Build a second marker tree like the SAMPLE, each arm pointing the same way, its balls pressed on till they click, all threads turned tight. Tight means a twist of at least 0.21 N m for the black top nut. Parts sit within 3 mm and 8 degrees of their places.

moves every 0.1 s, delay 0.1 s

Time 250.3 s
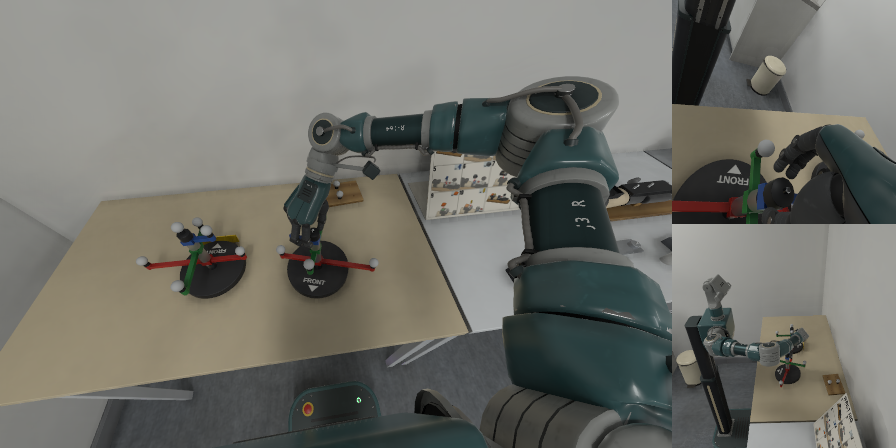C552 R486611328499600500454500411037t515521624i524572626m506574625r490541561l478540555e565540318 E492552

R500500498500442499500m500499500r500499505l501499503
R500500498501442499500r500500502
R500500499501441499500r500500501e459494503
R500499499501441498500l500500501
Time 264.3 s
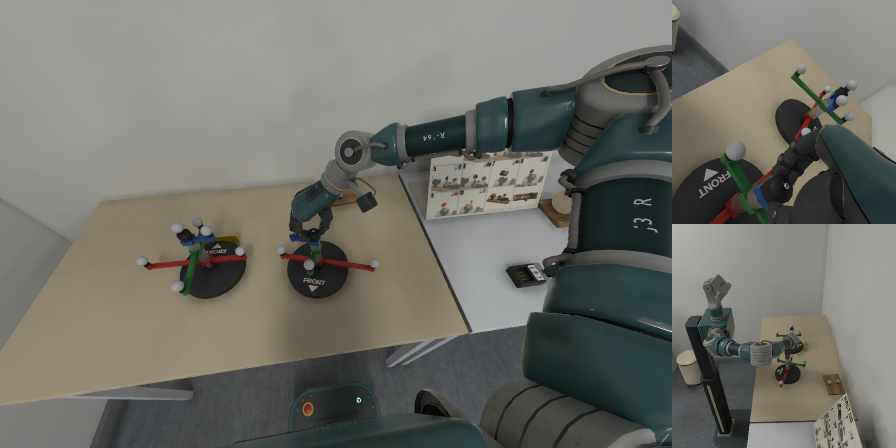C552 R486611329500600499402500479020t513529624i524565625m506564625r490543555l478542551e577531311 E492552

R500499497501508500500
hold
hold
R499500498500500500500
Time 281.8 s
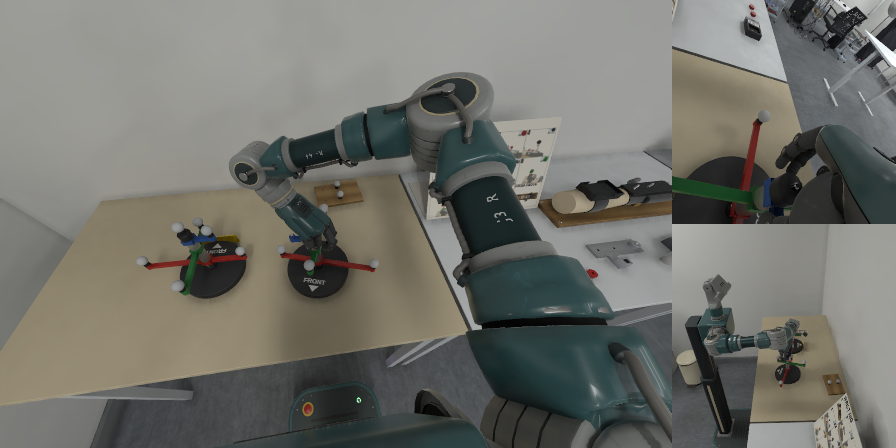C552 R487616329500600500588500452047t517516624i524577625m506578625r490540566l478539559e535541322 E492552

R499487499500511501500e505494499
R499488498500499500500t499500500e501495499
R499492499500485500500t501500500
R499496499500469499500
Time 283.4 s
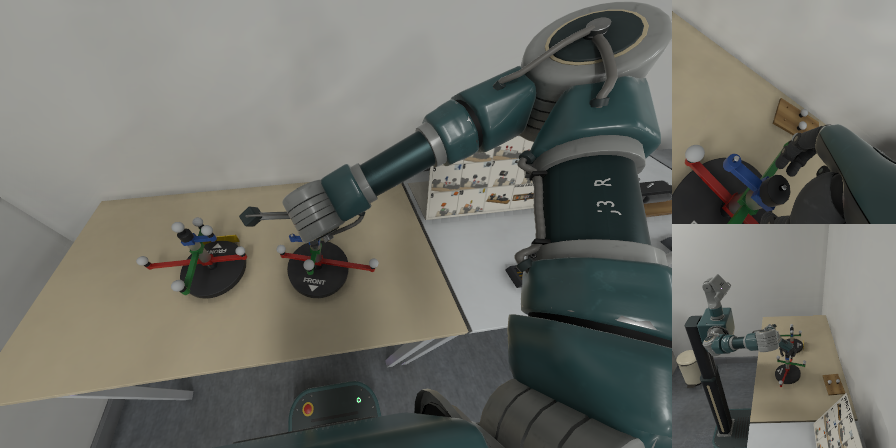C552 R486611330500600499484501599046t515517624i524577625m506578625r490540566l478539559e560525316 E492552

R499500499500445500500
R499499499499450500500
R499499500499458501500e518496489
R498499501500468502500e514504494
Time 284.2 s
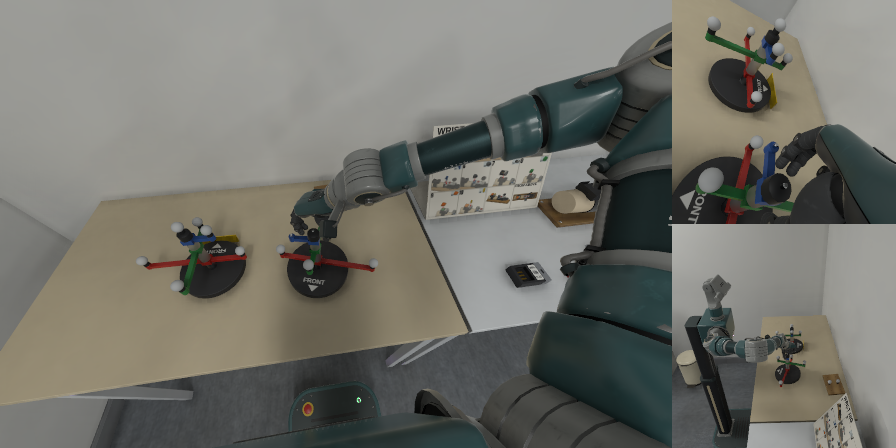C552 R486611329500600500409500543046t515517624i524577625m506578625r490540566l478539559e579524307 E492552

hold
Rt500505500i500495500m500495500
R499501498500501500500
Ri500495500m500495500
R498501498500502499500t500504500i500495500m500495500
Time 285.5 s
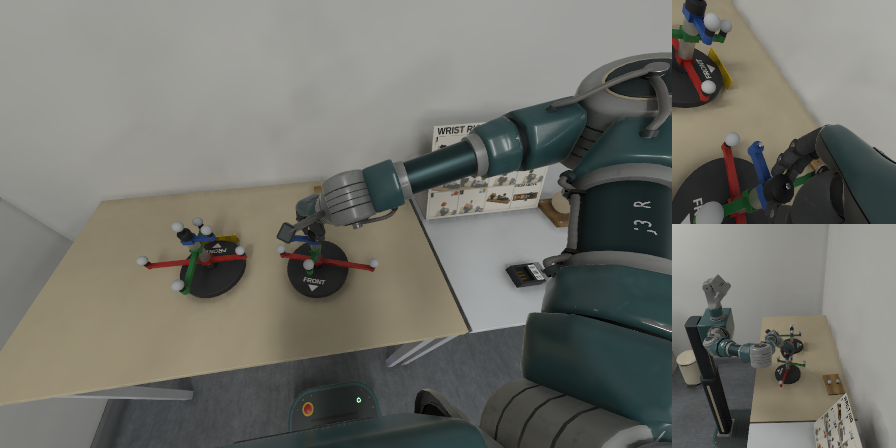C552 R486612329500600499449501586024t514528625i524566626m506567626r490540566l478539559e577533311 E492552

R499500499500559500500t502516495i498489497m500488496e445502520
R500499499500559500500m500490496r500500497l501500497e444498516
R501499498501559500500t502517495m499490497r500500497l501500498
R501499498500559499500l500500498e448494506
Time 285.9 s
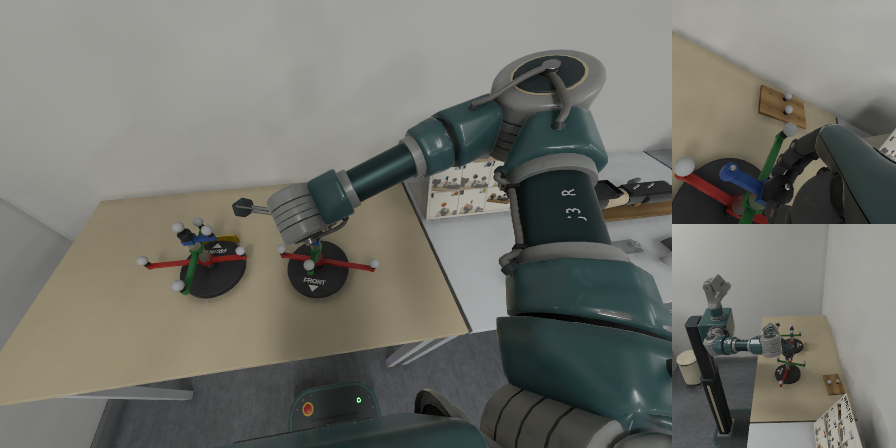C552 R486612329499600499528501596021t515528624i524564625m507565625r490540563l479539557e558534319 E492552

R501499498500559499500t501517495r500500497l500500498e453490502
R501499497500560499500
R501499497500559500500t500518495r500501497l500501498
R501499497500559500500
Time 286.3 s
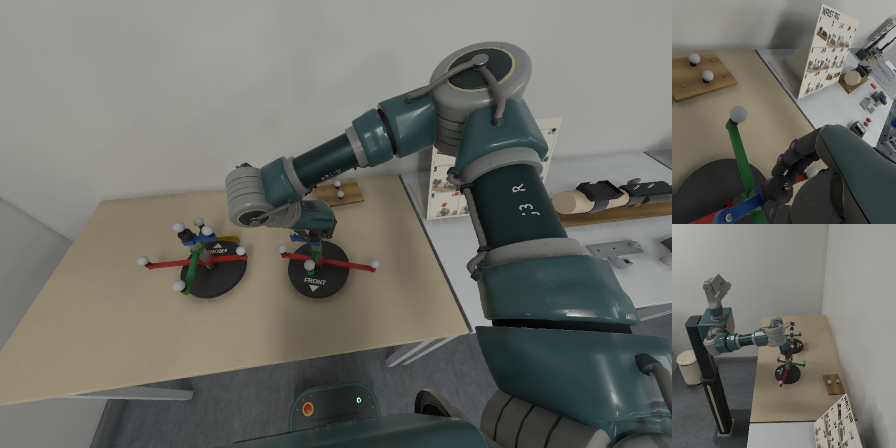C552 R487612329500600500590500545021t516528624i524564625m506564626r490540560l479540554e540533321 E492552

R501499496500559500500t499518495r500501497l500501498
R501499496500559501500
R500499496500559501500
R500499496500559501500t502518495m500492497r500501499l500501499
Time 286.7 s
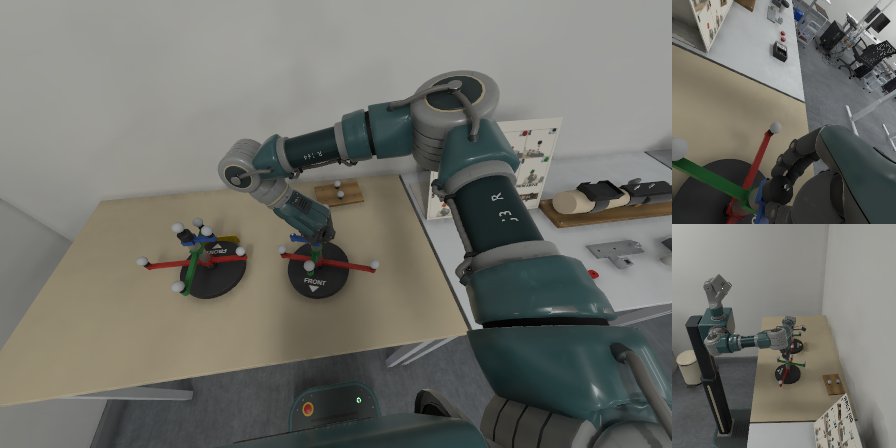C552 R487612329500600501594500466021t513527625i524563625m506563625r490541557l478541552e536540322 E492552

R500500497500559501500
R501500499500559501500t506518495m500497499r500501499l500501499
R501500500500559501500t509518495r500501499
R502499501501560501500t512518495i499492498m501500500e541503496
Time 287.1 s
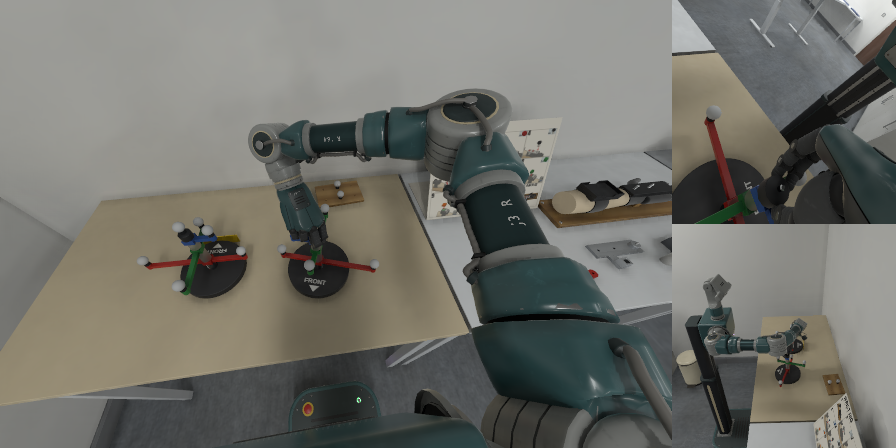C552 R486612328501600500540500408016t507529624i523562625m506558624r490542556l478542551e543545323 E492552

R504499501501560501500m500498499
R505499500501558501500t515514496
R503499498500481500500t511514497i499491498m500495499
R504499497t512513497i499492498m500496499
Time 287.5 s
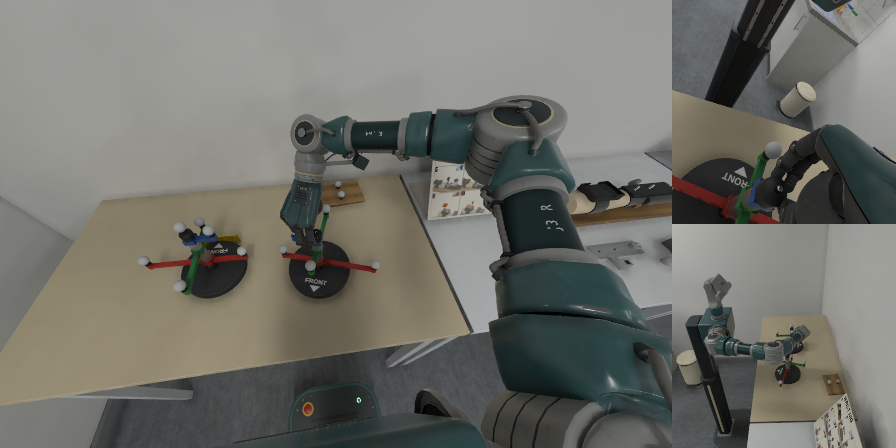C552 R486612328501600500466500406007t503536621i523560625m506556623r490543556l478542551e560546320 E492552

Ri499491497
Rt510514496i499491497m500498499
Rt510514496
R502500499500500500500
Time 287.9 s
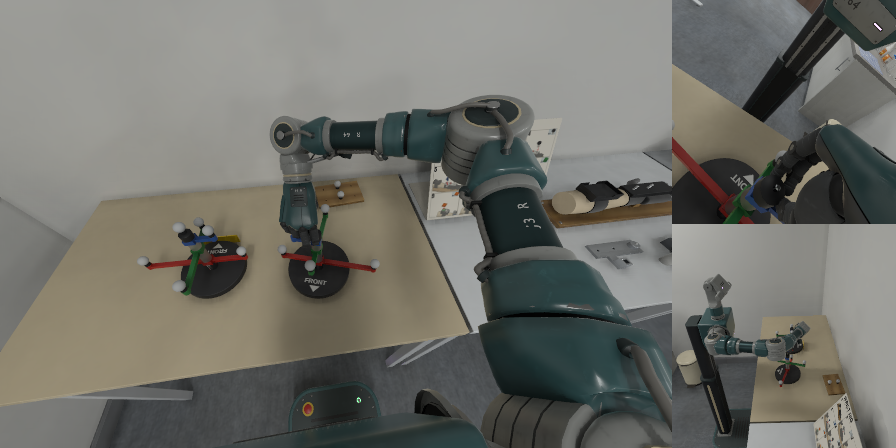C552 R485612328501600500507500400006t506535622i524560625m506553622r490543556l478542551e551547322 E492552

Rt511515496i498490497m500499500
hold
Rm500499500
hold
R504500499t510512498i499492498m500502501r499500501l501499501
R505500500501499500500t509500500i500501499m500510502r500499504l500499501
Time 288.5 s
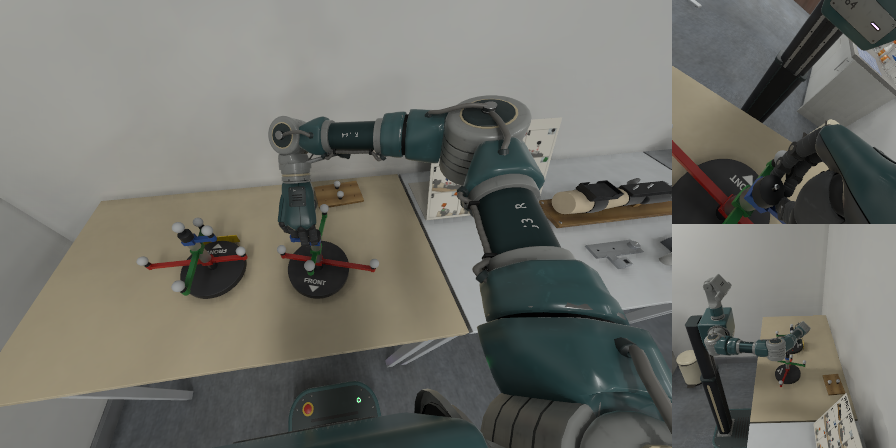C552 R484612328501600499506499400005t506536622i524560625m506551622r490543556l478542551e550547322 E492552

R505500500502498500500t509489502i500510500m500519504r500498508l501497505
Rt509486502i501512500m500518503r500499505l500498505
R504500500501496501500t511486501i500511500
R503501501500493501500t509491500i500505500m500505500r500500502l500500502
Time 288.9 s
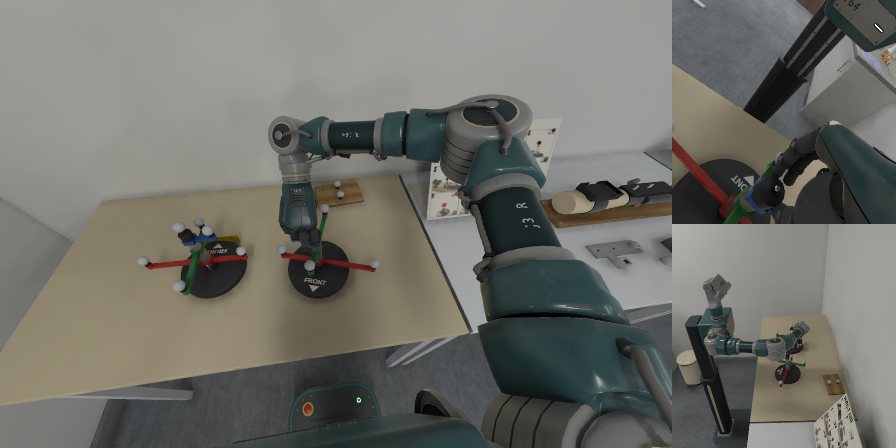C552 R485612328501600500508500400027t509526624i524568625m506568626r490541562l478539555e550547322 E492552

R501500500501490501500t506496500l501500502
R499500499501488501500t501500500r500500502
R498499498501490501500t498503500r500500502l501500502
Rt497503500
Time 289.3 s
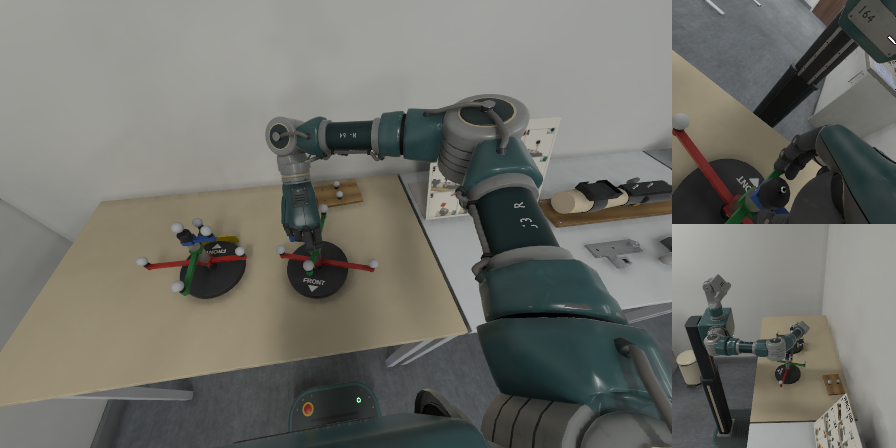C552 R485612328500600500520500402041t518517624i524573625m506573626r490541564l479539558e548547323 E492552

hold
Rt499501500
hold
R500500499t500503500i500496500m500496500
R502500500t500505500i500495500m500495500
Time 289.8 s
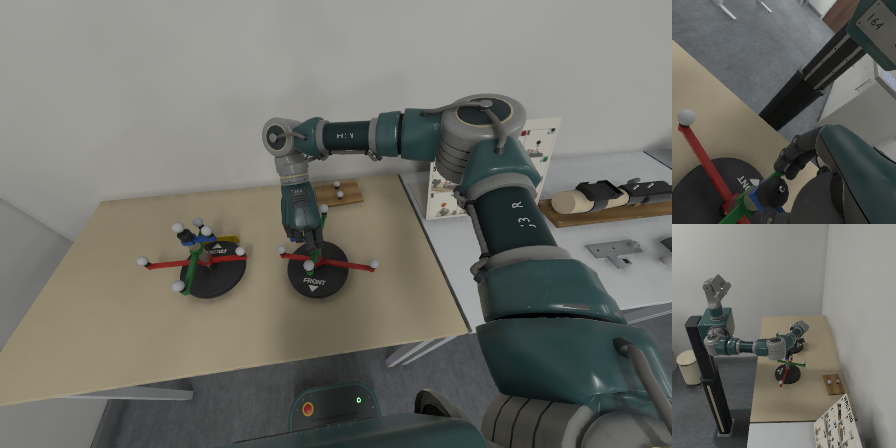C552 R485612328499600501524501403037t515520624i524573625m506573626r490541566l479539559e548547323 E492552

R504500502500501500500i500495500m500494500
R506500503t500499500i500495500m500494500
R506500502500502500500i500495500m500494500
Rt500498500i500494500m500494500
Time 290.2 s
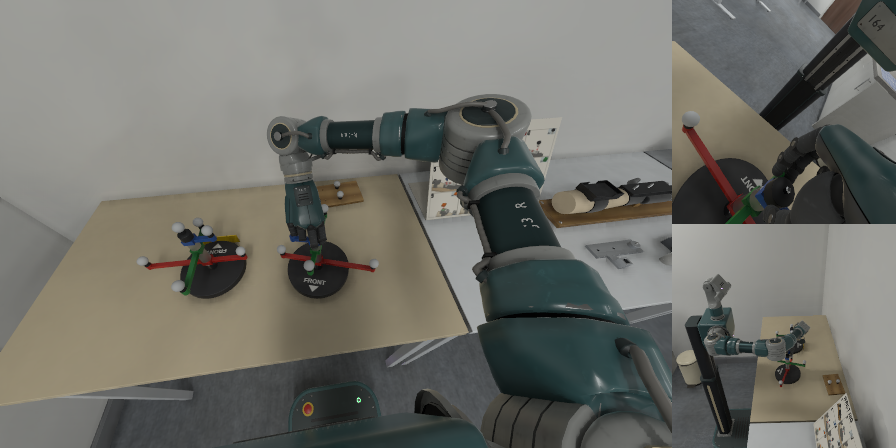C552 R487612329499600500523501403028t515523624i524566626m506566626r490541566l479539559e549547322 E492552

R500499500500502499500i500494500m500499499
R499500500500504499500i500494500
R499500500500507500500i500494500
R500500499501510500500t500505499i499497499m500496499
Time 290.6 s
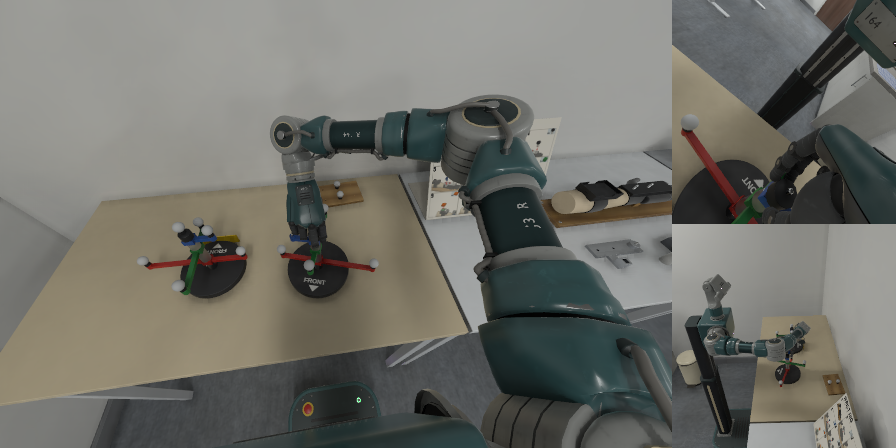C552 R488612330500600500519500402027t515521625i524560626m506566626r490541566l479539559e550547323 E492552

R500499499501512500500t501516497i498493497m500491497r500500498l500500499
R499499500500514500500t502527492i497488494m500485494r500500497l500500497
R499499500500515500500t503531488i497485493m499482492
R499499500500515500500t504528489r500500497l501501497
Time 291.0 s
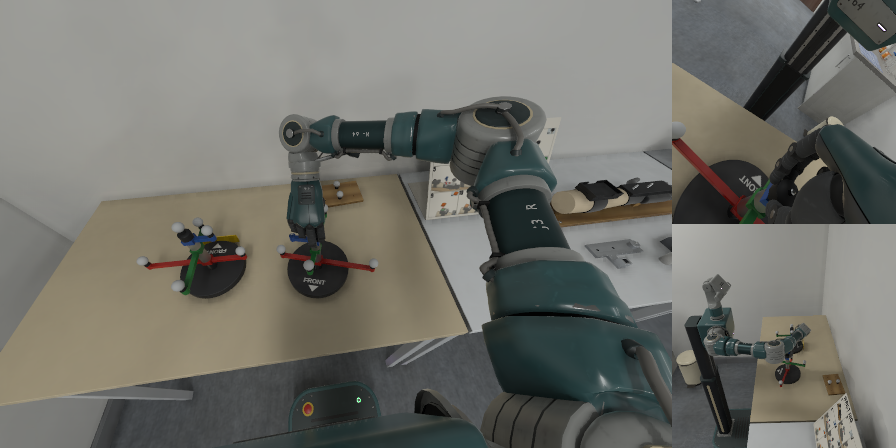C552 R488612330500600500502500400017t514529623i524557625m507565626r490541563l479539557e553547322 E492552

R498498500501514501500t505528489i497485494m499479491r500500497
R498498500501514501500t506528489i498488496l501501498
R498499500501514500500m499477490r500500497l500500498
R498499500500511500500i497490496l500500498
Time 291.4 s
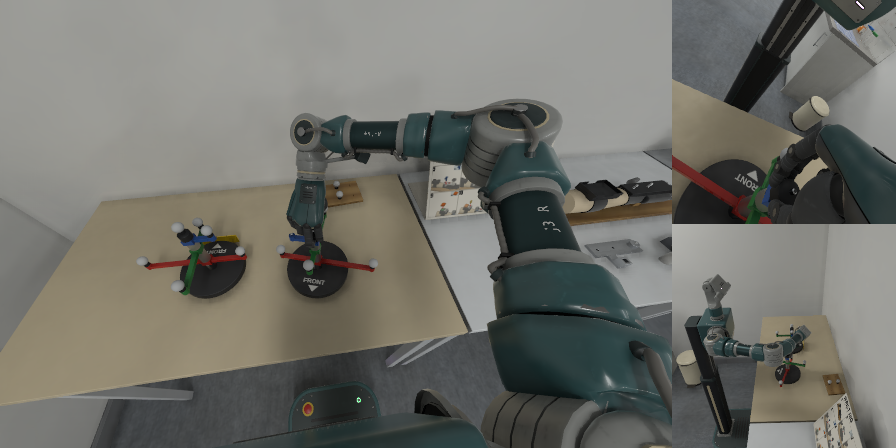C552 R488612330500600500483500401015t513530623i524553624m507566626r490541560l479540554e558547321 E492552

R497499500500508500500t507530488i497490496m498475489r500501497l500500498
R496498502501506501500t500524490m499473488l500501498
R495498502501506500500t497521491i498492496
R496499502501506500500i498492497m497473487r499501498
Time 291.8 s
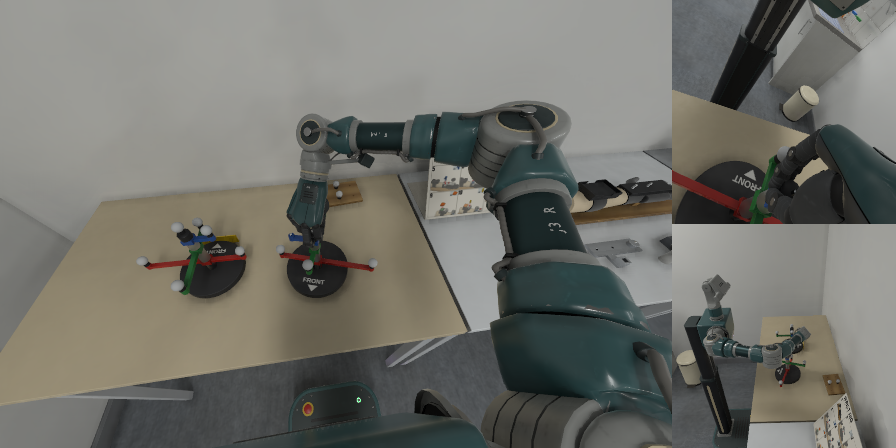C552 R488612329500600500473500404005t521537622i523549623m509565626r490542557l479541552e560548321 E492552

R496499502501506501500
R496499503502509501500
R495499504502513500500t499523489i498491495m498478491r500501499l500501500
R495499504502515500500
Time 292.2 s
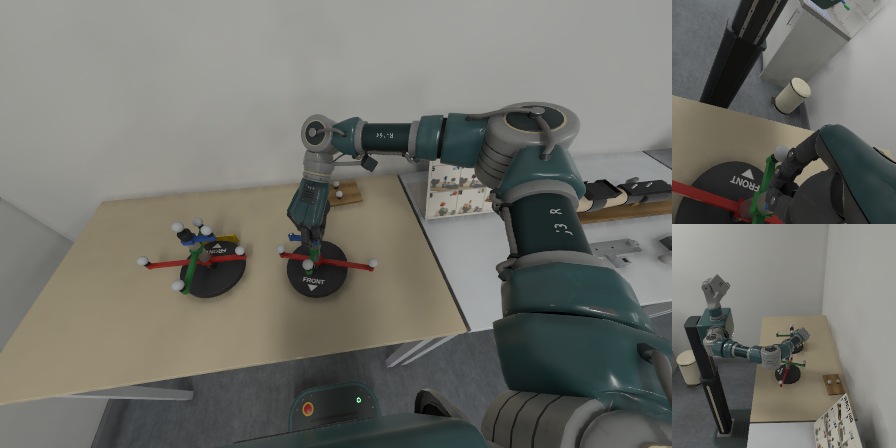C552 R488612329500600500464500407003t520538622i522548623m508564626r490542556l478541551e562548321 E492552

R495499504501514501500r500501500
R496499504501511501500m494477490
R496499504501508500500
R495499505502506500500m496477490
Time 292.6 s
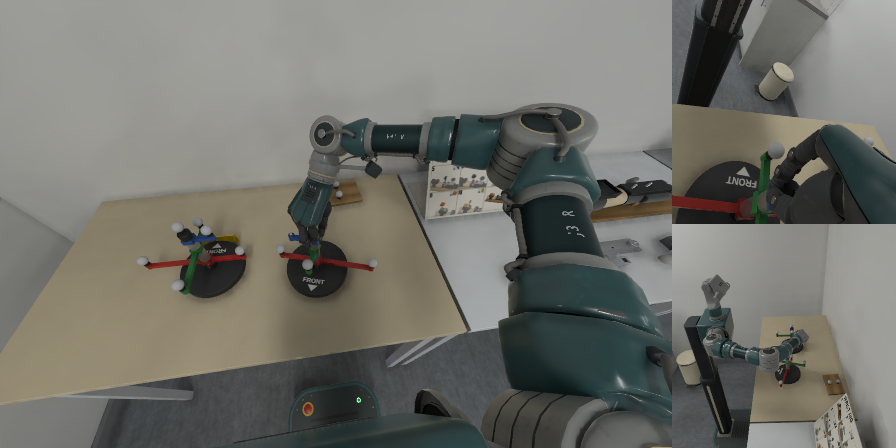C552 R488612329500600499449499414003t520539621i522549623m506565627r490543556l478542551e566548319 E492552

R495500507502506500500
R499501501500499500500t499522490i498488495m502477490
Ri498487495
Rt498523490m497477490
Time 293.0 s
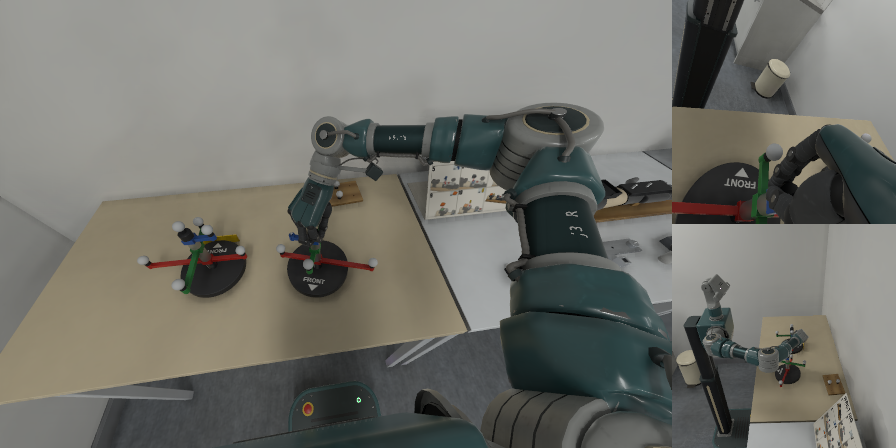C552 R488612328501600499448499415000t521540621i524549624m511561626r490543556l478542551e568547319 E492552

R499500503t498524489i494487495
R499500503501501500500m494479490
R499500499500500500500t498524488m496478489
Rt499523489i492485493m496478490
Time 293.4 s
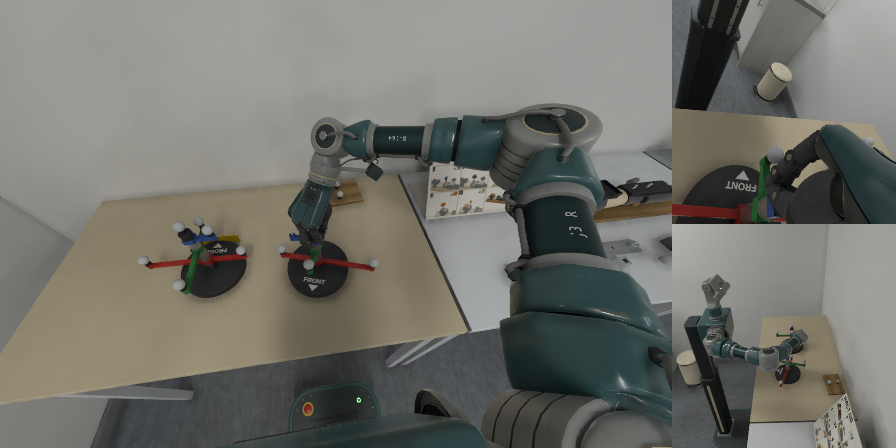C552 R488612328501600498448499414000t521543621i526550625m509559626r490543556l478542551e568548319 E492552

Ri492484493
Rt500520490
Rt500521489i491483492m497480490
R500499505t501519490i491484492m497481490
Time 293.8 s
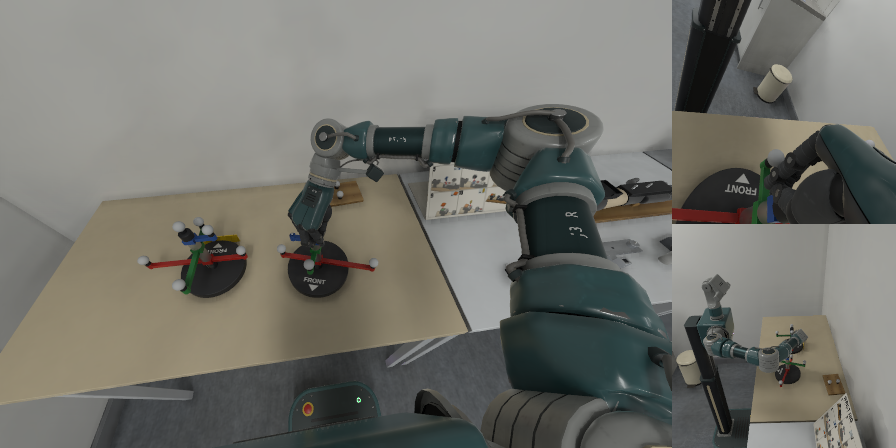C552 R489612326501600497449498414000t518547620i527549625m507555626r490543556l478542551e568548319 E492552

R499500507t500506497i496493497m499492495r500499502l501499502
R499500509502501500500t498485503i500511501m500509499r500498507l501499503
R500500509502500500500t496473504i500520501m500514500r500498508l501497506
R500500507502497500500t495471504i499521501m500516499l501498506
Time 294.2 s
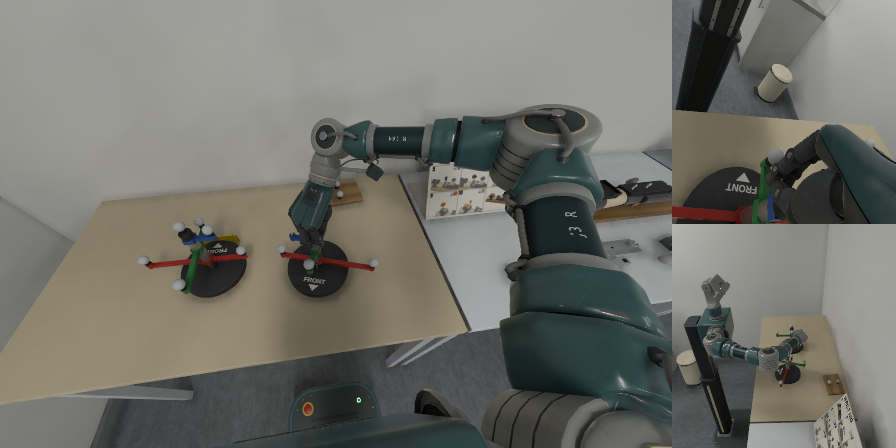C552 R489612327501600498449499414000t520547620i526556626m507561626r490541561l479541554e568548319 E492552

R498500502501486500500t494473502i499514499m499513498r500499503l500499504
R498499497501476500500t498491500i498506499m498508498r500500502l500500502
R498498495501470501500t500499500m499501500l500500501
R499498497501473501500t501504501i499500500m500497501r500500501
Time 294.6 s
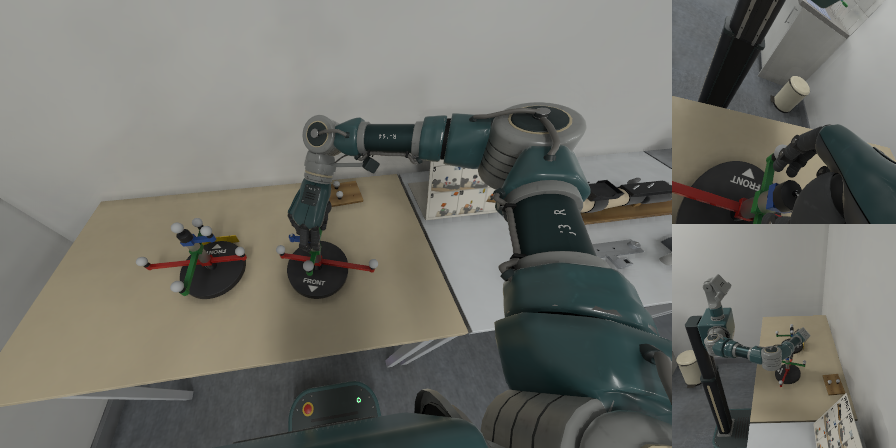C552 R489612328500600500469500405043t514516624i524573626m506577624r490540565l479539559e564548319 E492552

R500499498501483500500
hold
hold
R499499499
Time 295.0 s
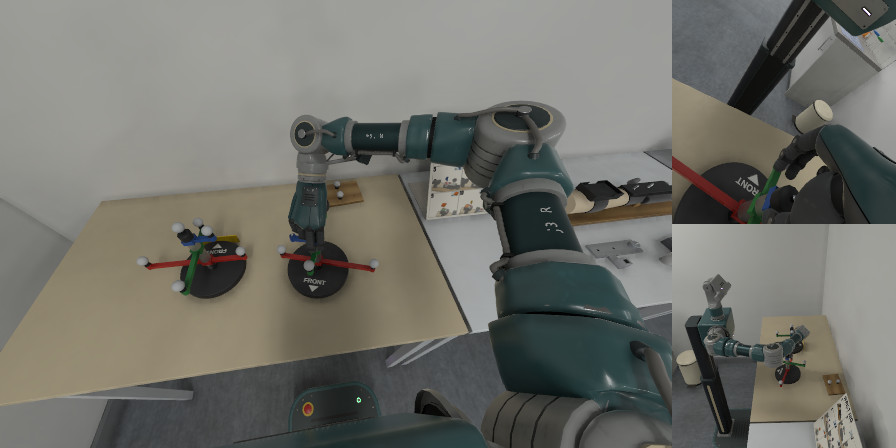C552 R489612328500600501489501401038t514520625i524573626m506573625r490540566l479539559e559548321 E492552

Rt500502499i500497499m500499500
R496499501t500506499i500493499m500495500
R495500503500501500500t500505500i500494500
R493500504i500496500m500495500
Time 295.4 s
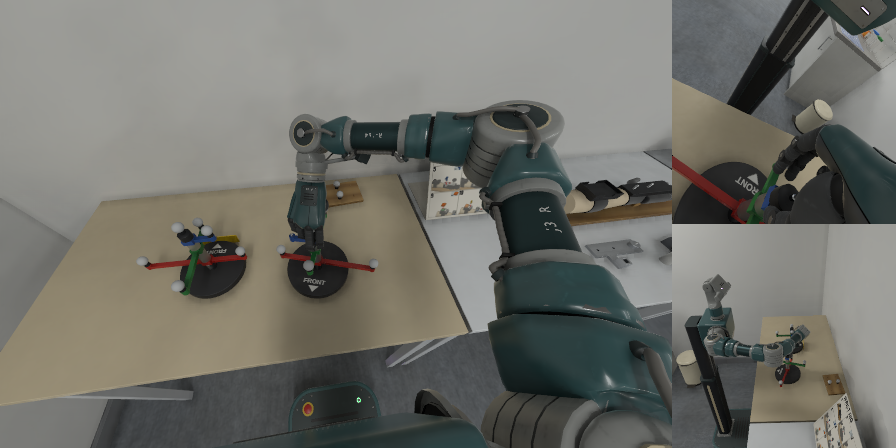C552 R489612328500600501489501401030t515524624i524568625m506570625r490540566l479539559e559548321 E492552

R493500505500501500500t500503500i500496500m500495500
R495499503500501500500t500505500i500495500m500495500
R497500501500502500500t500505500i500495500m500499500
R499500501500504500500t500504500i499500500
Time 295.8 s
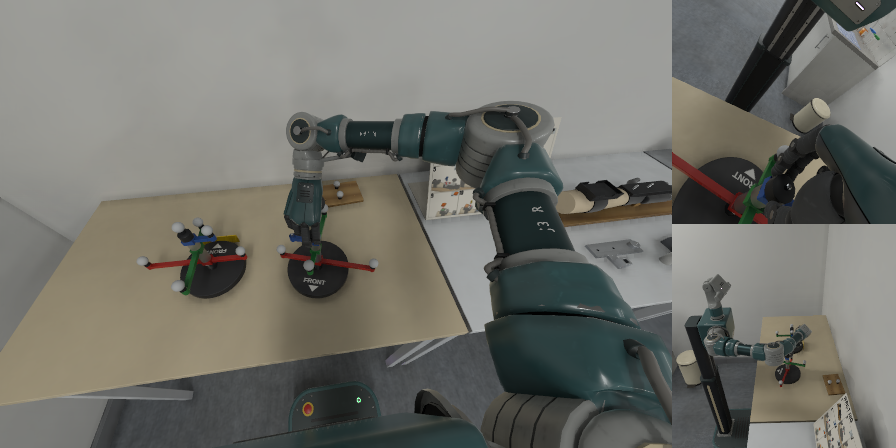C552 R487612330500600500487500401023t515528625i524565626m506568626r490540566l479539559e556548322 E492552

R499500501500506500500t501508497i499495498m500493497r500500499
R499500500501509500500t502520493i498488496m499486495r500500497l500500498
R499500500501512500500t504530487i497481493m499480491l501500497
R499499500501514500500r500500497
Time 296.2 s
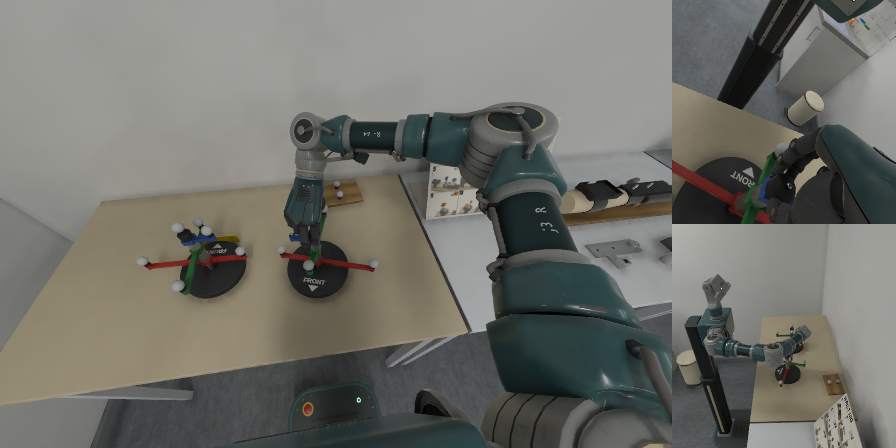C552 R487612330500600500478500402020t514531624i524564625m506568626r490540564l479539558e557549321 E492552

R498499501500515500500t505530488m499480492r500500497l501501497
R498499501501515500500r500500497
R498499501501515500500t507530487r500500497l500500498
R498499501501513500500r500501497l500500498
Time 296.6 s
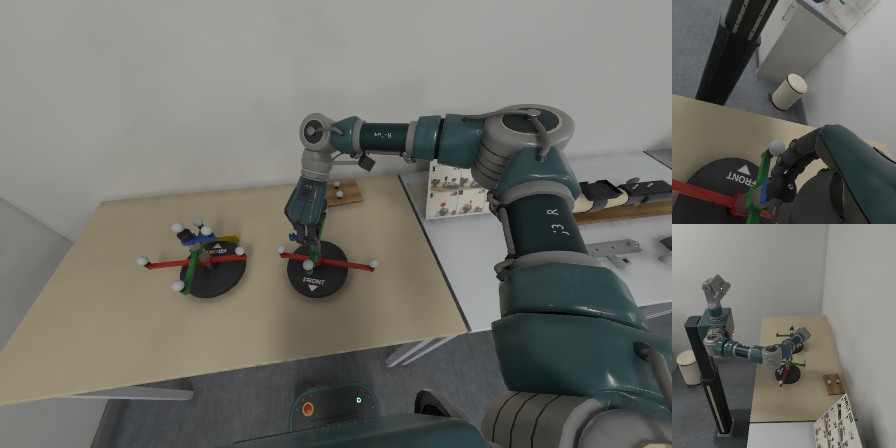C552 R487612330500600500461500408019t513531624i524563625m506568626r490540561l479540555e562549320 E492552

R498499501501509501500
R498499501501507501500r500501497l500501498
R498499502501506500500
R498499502501506500500
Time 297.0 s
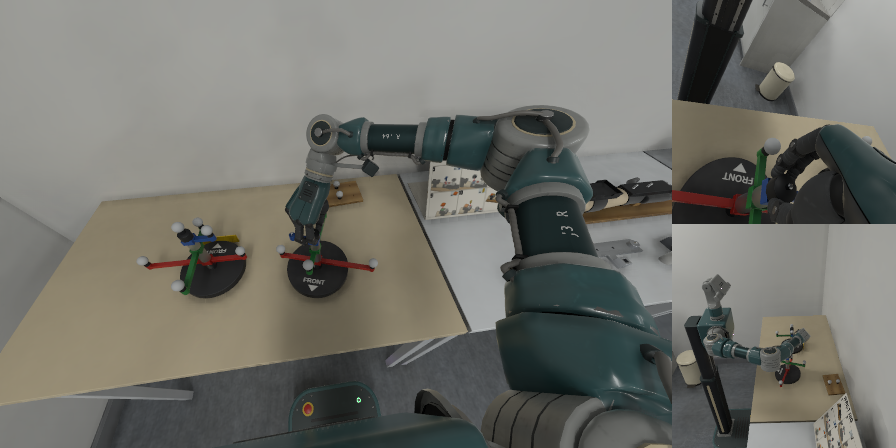C552 R487613330500600500450500413019t513531624i524563625m506568626r490541557l479540552e565549319 E492552

R498499502501506500500r500501499l500501499
R499499502501506500500
R498499502501506500500
R498499502501506500500
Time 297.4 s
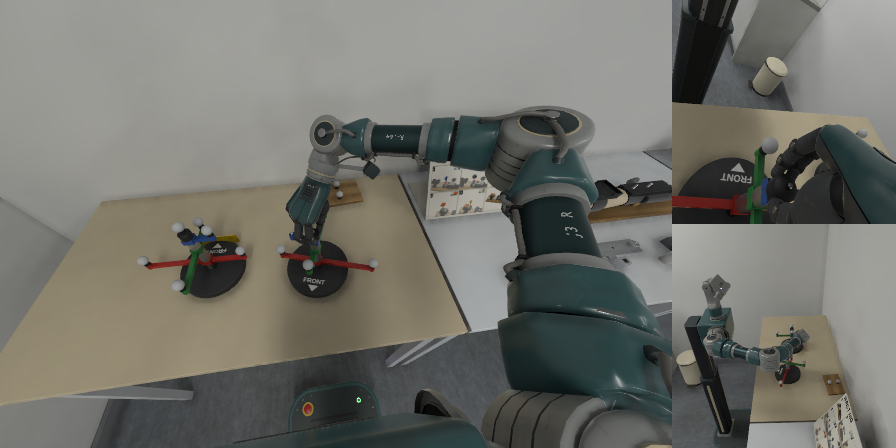C552 R487613330500600499445500417019t514531624i524563625m506568626r490542556l478541551e567548319 E492552

R498499502501506500500
R498499502501506500500
R498499502501506500500
R498499502502509500500
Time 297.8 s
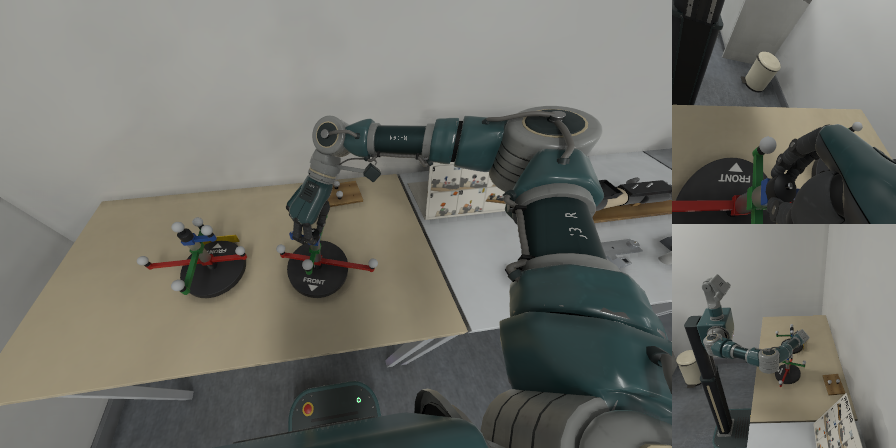C552 R487613330500600499439500420019t514531624i524563625m506567626r490542556l478541551e568548319 E492552

R498499502502512500500
R498499502501514500500e511494495
R498499503501515500500
R498499503501516500500
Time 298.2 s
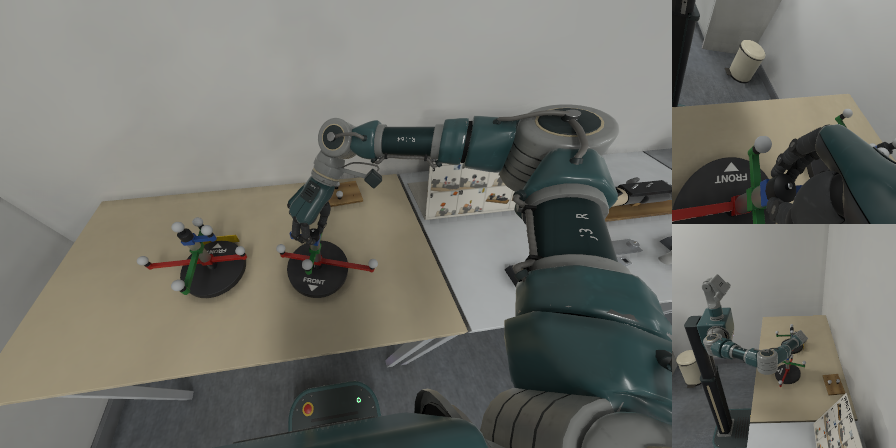C552 R487613330500600499428500430019t515531624i524563625m506567626r490542556l478541551e571547317 E492552

R498499503501516500500
R498499503501516500500
R498499503502516500500
R499499503502513501500
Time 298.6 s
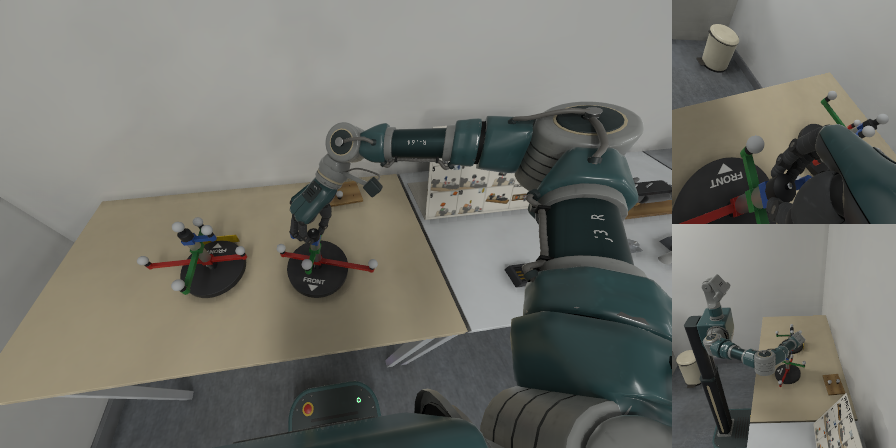C552 R486613330501600499416500446019t515531624i524563625m506567626r490542556l478541551e575546316 E492552

R499499504502510501500
R499499504501507500500
R498499504501506500500
R499500500500499500500
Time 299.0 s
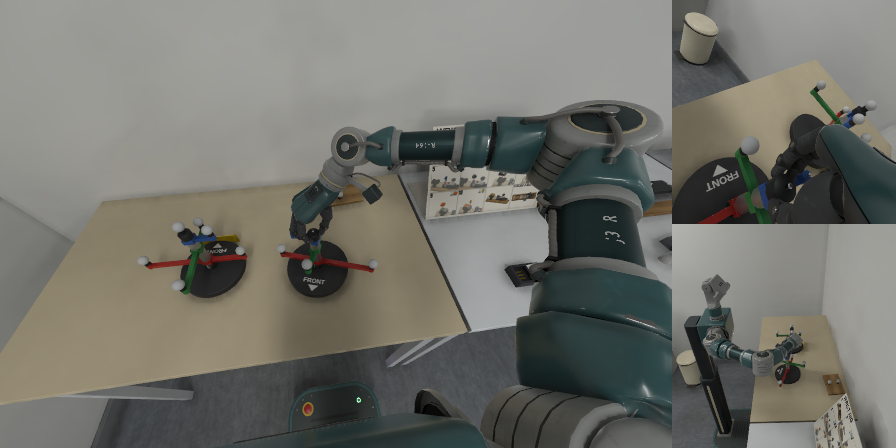C552 R486613330500600499410500455019t514531624i524563625m506567626r490542556l478541551e577544314 E492552

hold
hold
hold
R499500500
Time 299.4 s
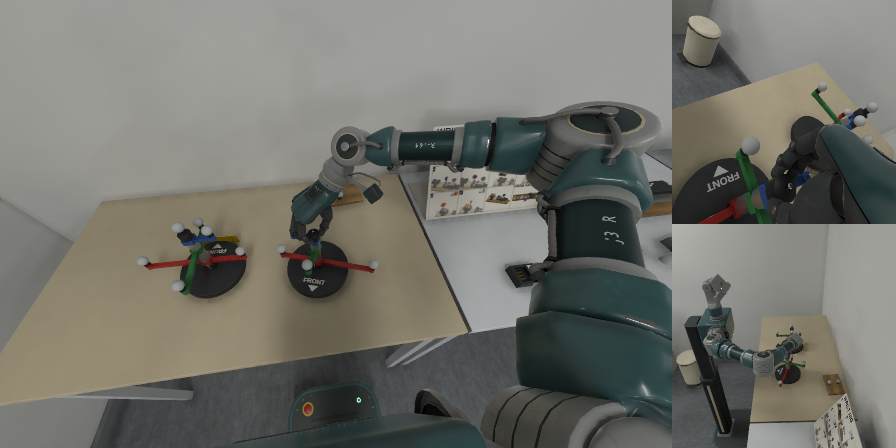C552 R487613329500600499412499453019t514531624i524563625m505567626r490542556l478541551e578545314 E492552

R499500500501499500500
R499500500501496500500
R499500500500492500500
R499500500500488499500
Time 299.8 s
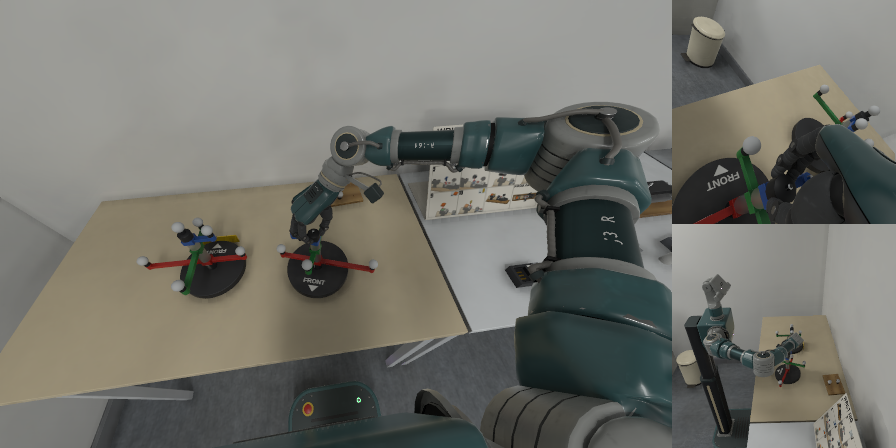C552 R487613329499600499414499450019t515531624i524563625m505566626r490542556l478541551e577545314 E492552

R498500500500484499500
R498500500501483499500
R499500500500482500500
R499500499500482500500t499530487i497483494m501484493r499501499
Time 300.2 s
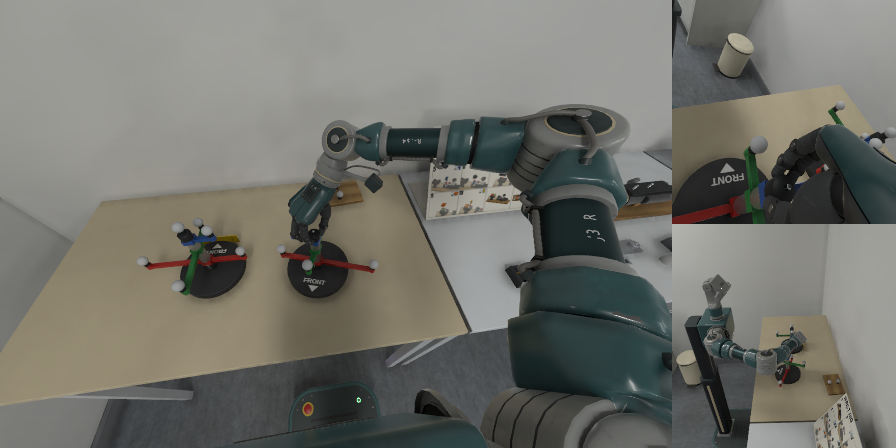C552 R486613329500600499426500433018t519531624i524564625m505564625r490542556l478541551e573547316 E492552

R499500499500482500500
R499500498501482499500t495530487i498482494m501486493
R500500498501481499500
R500500497500478499500t491530487
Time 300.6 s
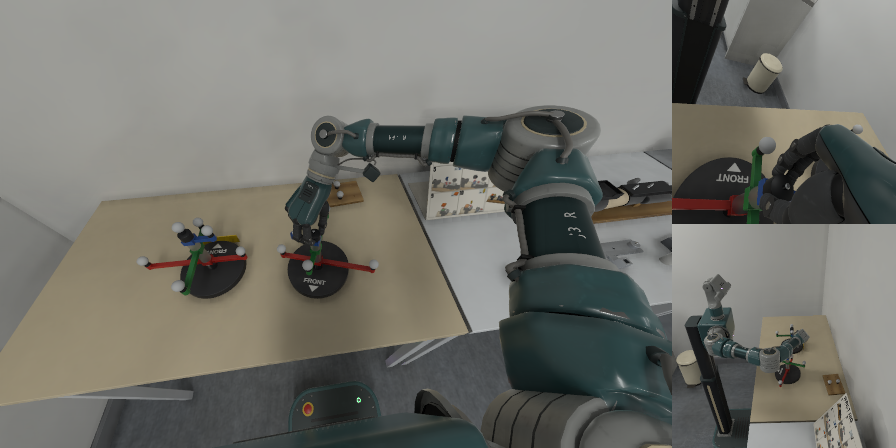C552 R486613330500600500445500417018t524531624i523565625m506563625r490543556l478542551e568548318 E492552

R501500497500471499500
R501500497500460499500t488530487m500487494
R500499497500452499500
R496499498500448500500t489527488i498490496m499484493
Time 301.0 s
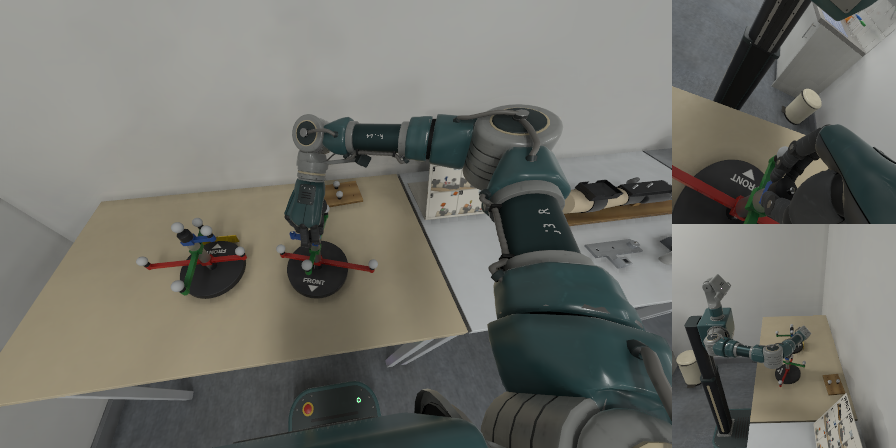C552 R487613329500600500486500401012t522534623i524557624m506564625r490543556l478542551e558549321 E492552

R495499498500447499500t489528488i498493498m500481492e460495505
R494498497501447500500t497526488i498492497m499482493e463481502
R494498496501451499500e469480500
R495498496501459499500t495523489i499490496m499484493e478485499
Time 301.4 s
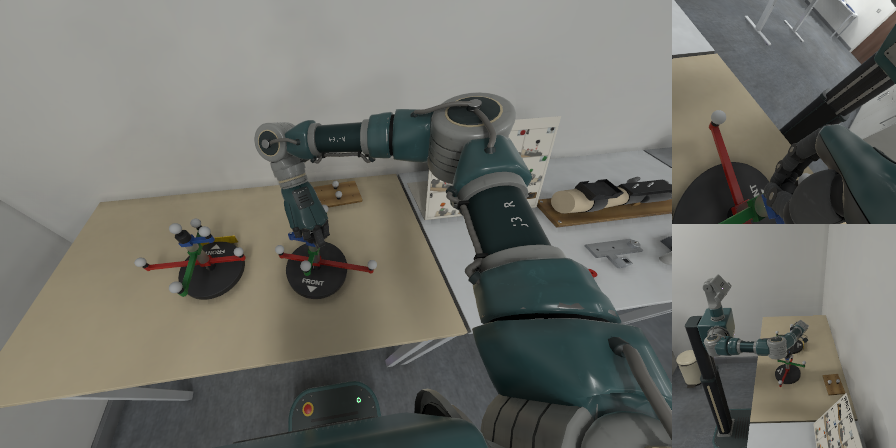C552 R488613329500600500554500416000t525545620i522554623m506561624r490543556l478542551e543547322 E492552

R495498497500471500500t493517491m500485493
R495498498500484500500t492514493i498486495
R495499499t492514493i497485494m499486494
Ri497484494
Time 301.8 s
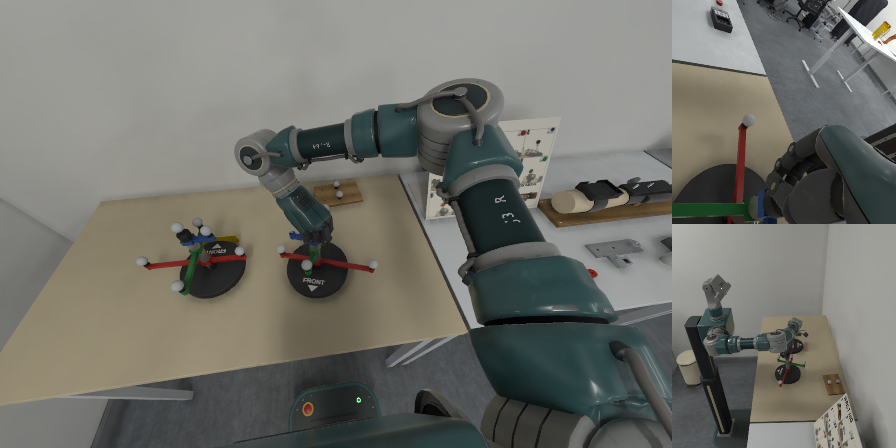C552 R488612329501600500579499439000t528551618i524557625m506556624r490543556l478542551e538542323 E492552

Rt492515493
R494499499t494514493i496483494m500486493
R495491499t493507496i496489495m500492495r500500502l500500501e498491499
R495481499501501501500t492488504i499501499m501505499r501497503l500499503e502482497
R503474499501507501500t489471506i500513500m500516500r500498505l500499505
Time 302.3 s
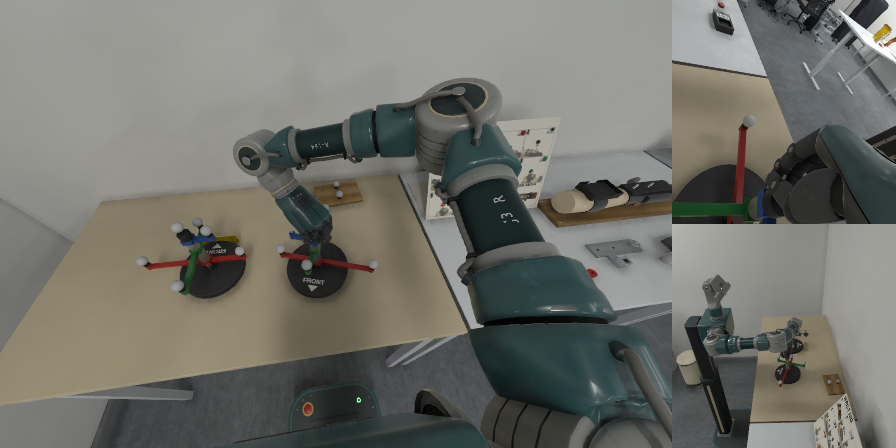C552 R488612329501600499580499440000t528551619i524557625m506556625r490543556l478542551e537542323 E492552

R514470499501514501500t488470505i500517501m501518502r500498508l501498507
R528478497502523501500t489474502m500513502
R537487496503529501500t491485498l501499503
R542494494504532502500i500502500m500502500r500500502
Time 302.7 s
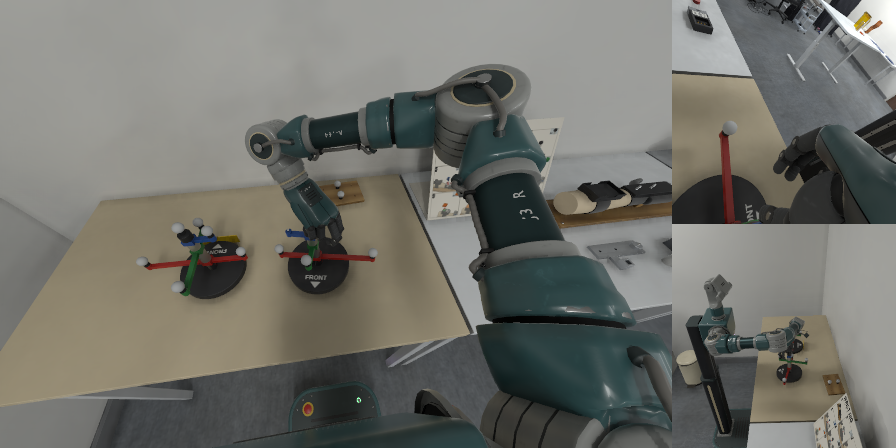C552 R495608327502600498569497427038t517519625i524572626m506572625r490540564l478539558e546538320 E492552

R542497492504533503500t495497498
R541516490503533502500t501505500
R537525491501533502500t504507501
R532528491500529501500t504507501
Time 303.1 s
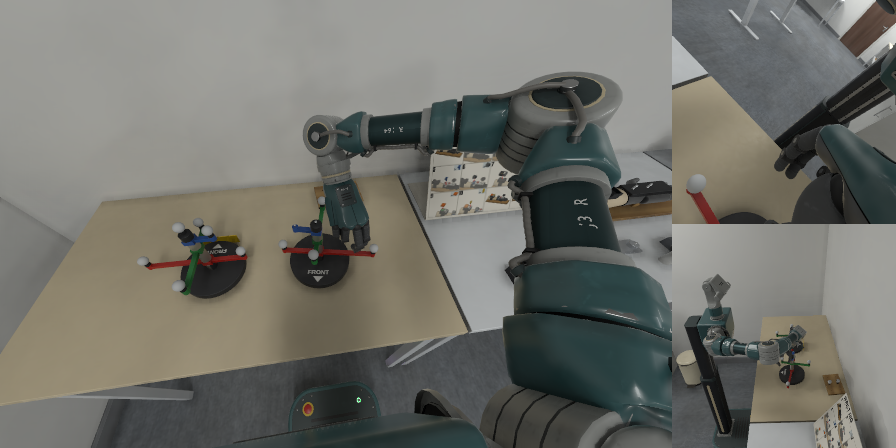C552 R511610326501600501531501405047t511512623i524574626m506574625r490540566l479539559e567540318 E492552

R528530490500525501500e538514482
R519527491500517500500
R510522494500510500500
R502514497
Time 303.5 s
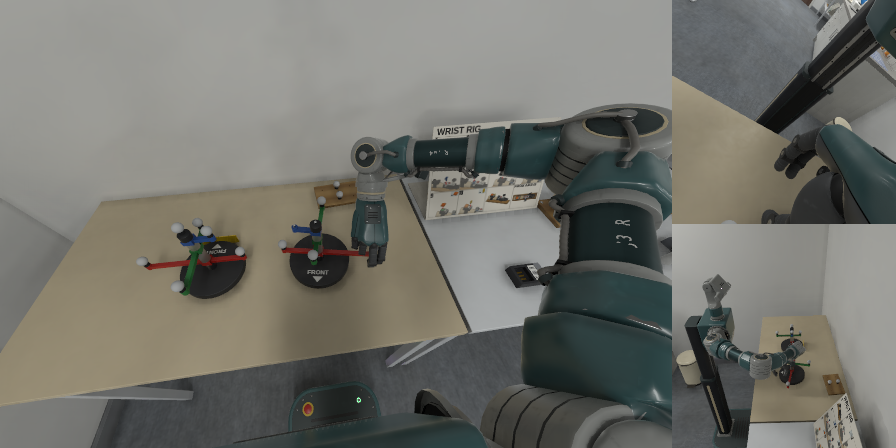C552 R522621323500600501496501400040t515519624i524574626m506574625r490540566l479539559e583545310 E492552

hold
R499500499501500500500
hold
hold
